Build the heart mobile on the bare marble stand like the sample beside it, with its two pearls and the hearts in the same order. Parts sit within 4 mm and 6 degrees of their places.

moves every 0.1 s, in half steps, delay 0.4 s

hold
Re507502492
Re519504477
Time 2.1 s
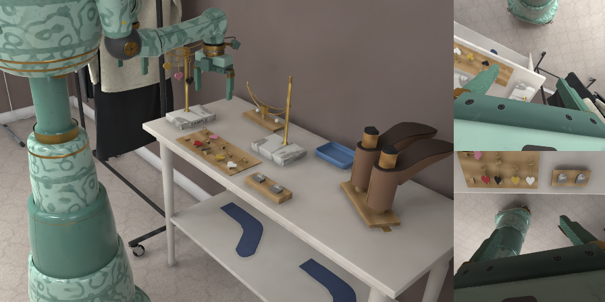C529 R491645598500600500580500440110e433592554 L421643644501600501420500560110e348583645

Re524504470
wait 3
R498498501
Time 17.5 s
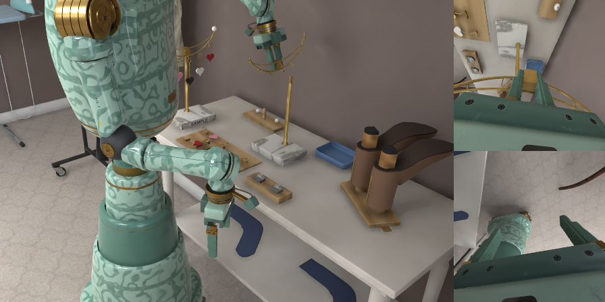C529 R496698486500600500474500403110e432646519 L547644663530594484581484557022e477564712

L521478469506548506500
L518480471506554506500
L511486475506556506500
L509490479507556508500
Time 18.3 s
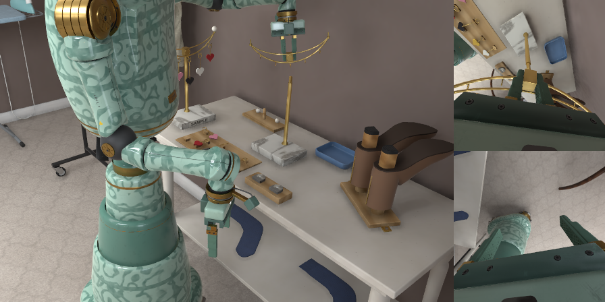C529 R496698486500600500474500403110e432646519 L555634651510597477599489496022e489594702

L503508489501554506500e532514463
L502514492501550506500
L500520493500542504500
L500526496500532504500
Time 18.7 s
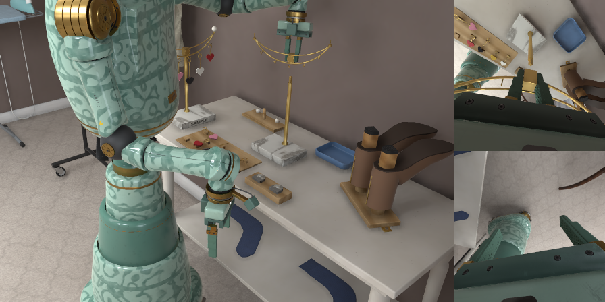C529 R496698486500600500474500403110e432646519 L557634647493598480587496451022e499597693

L498528497499522503500
L499520498
L500506500500502500500
L498498501
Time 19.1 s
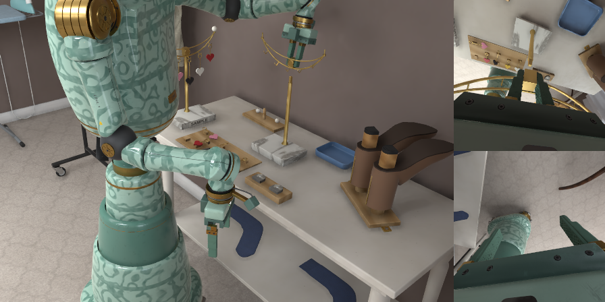C529 R496698486500600500474500403110e432646519 L557638646483597484567500426022e504600687

hold
L497500499500500500500
L497504499
L495510499502500499500
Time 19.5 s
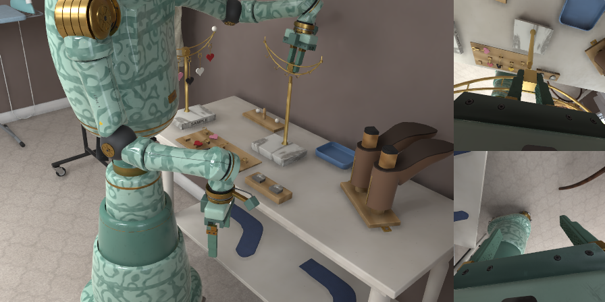C529 R496698486500600500474500403110e432646519 L557641646482597485564500423022e504602686

L496514500
L497516499
L500520500
L500524500
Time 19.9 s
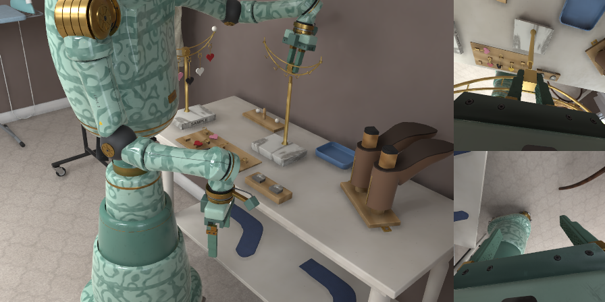C529 R496698486500600500474500403110e432646519 L557642646482597485564500423022e503602686

L497524499
L498520501
L498516501
L498512501
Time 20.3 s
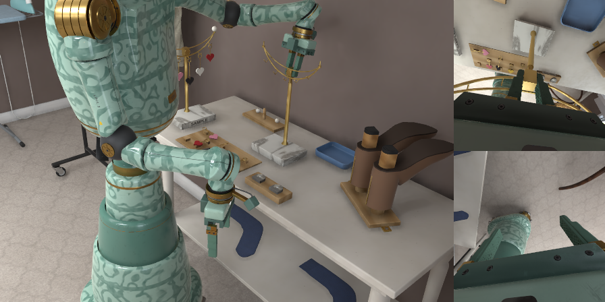C529 R496698486500600500474500403110e432646519 L557646646482597486564500423022e503604685

hold
hold
L498502501500500500520
hold
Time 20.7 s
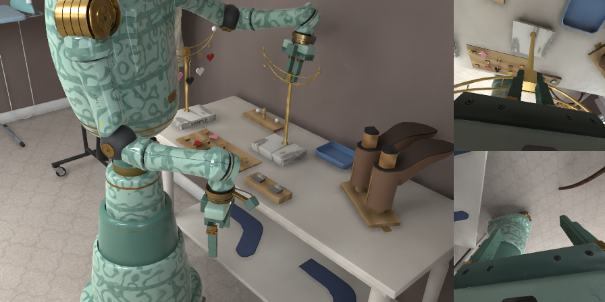C529 R496698486500600500474500403110e432646519 L557651646482597486564500423022e501607684

hold
L499498498
hold
hold
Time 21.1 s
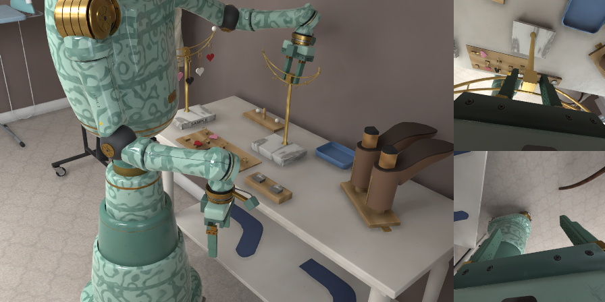C529 R496698486500600500474500403110e432646519 L556651646482597485564500423042e501607684

hold
L500476500
L500454504e506480510
L500448523502496496500
L499466547506490494500
L499506574508486491500
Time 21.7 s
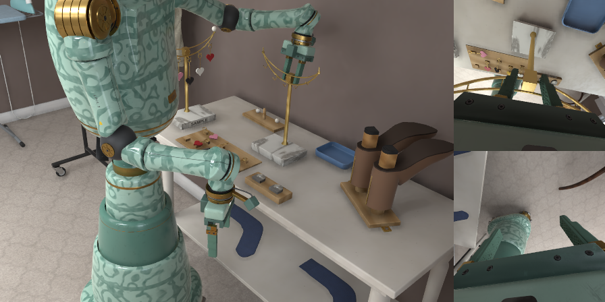C529 R496698486500600500474500403110e432646519 L556649645482597485564500423042e502607684

L496550593508486491500
L491574600508486491500
L484580597508486491500e439530526
L477580596510486490500e437530523
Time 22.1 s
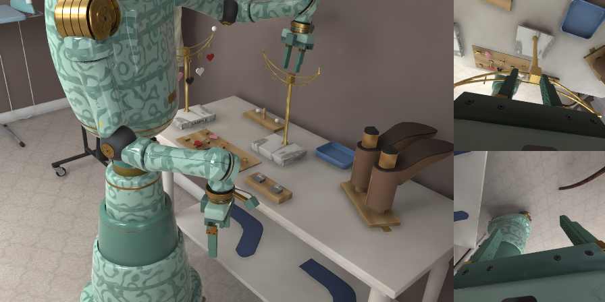C529 R496698486500600500474500403110e432647519 L557642652486598487567500426042e501603688

L472580595510486490500
L468578597513486490500
L466578596516486491500
L465576594516486491500
